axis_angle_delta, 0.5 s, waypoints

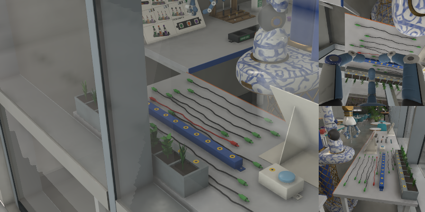R 296 -179 365, 0 0 -100, 29 96 0, 35, tips 0 -26 133, 22 13 132, -22 13 132. Base. Camera 1569 1372 1013, -50 -73 -47, -81 58 -5

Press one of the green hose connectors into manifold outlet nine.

position: 8.5 2.9 -3.2; rotation: 0.03 0.24 -0.97 19.5; gripper: 3.5; thumb: 0.0 0.0 0.0; index: 0.0 0.0 0.0; middle: 0.0 0.0 0.0
base: 0.0 0.0 0.0
